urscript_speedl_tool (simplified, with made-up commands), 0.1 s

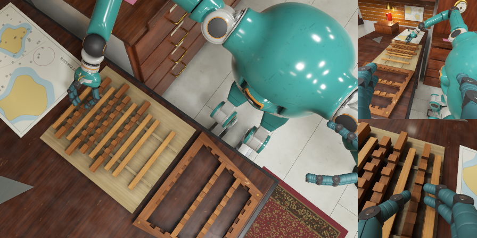R -346 996 375, -35 76 -55, -92 -16 37, 20, tips 0 -19 145, 12 18 147, -12 18 147. L 354 708 140, -82 38 44, 46 -3 89, 126, tips 0 75 145, 12 -74 147, -12 -74 147. Base. Camera 1836, 0 95 30, 100 0 0

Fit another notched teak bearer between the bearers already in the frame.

right: speedl(in_tool([-0.024, -0.007, 0.031, 0.00, 0.00, 0.00]), a=5)
right: rq_move(214)
right: set_thumb([0.000, 0.000, 0.000])
right: set_index([0.000, 0.000, 0.000])
right: set_middle([0.000, 0.000, 0.000])
left: speedl(in_tool([0.000, 0.000, 0.000, 0.00, 0.00, 0.00]), a=5)
left: rq_move(0)
left: set_thumb([0.000, 0.000, 0.000])
left: set_index([0.000, 0.000, 0.000])
left: set_middle([0.000, 0.000, 0.000])
set_base([0.000, 0.000, 0.00])
